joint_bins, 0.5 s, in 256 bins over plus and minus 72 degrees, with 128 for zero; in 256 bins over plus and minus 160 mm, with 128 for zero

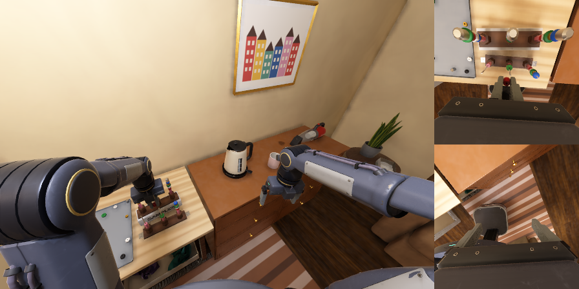R joints 7 4 11 112 -23 67 14, 365 -254 1063, 0 0 -100, 0 -100 0, 110. L joints -42 28 -53 108 2 52 15, 420 246 991, 0 1 -100, 40 -91 -1, 14. Torso joints 533. Base. Camera 59 -5 1567, 80 -4 -60, -5 -100 0

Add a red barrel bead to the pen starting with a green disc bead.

128 128 128 128 128 128 128 255 131 133 131 129 131 123 127 0 128 128 128 128
